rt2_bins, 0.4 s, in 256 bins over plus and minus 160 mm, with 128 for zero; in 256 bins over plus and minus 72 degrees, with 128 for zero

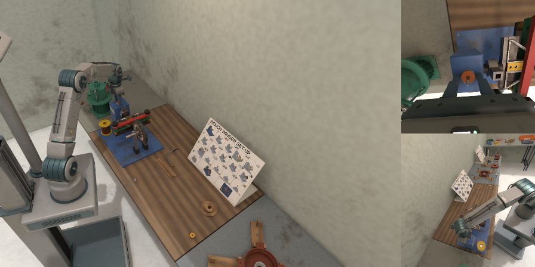R 355 525 1039, 0 0 -100, 33 -94 0, 41. Base. Camera 325 -854 2033, 30 67 -68, 94 -33 9

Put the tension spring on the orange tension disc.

0 128 128 143 128 128 128 160 128 128 128
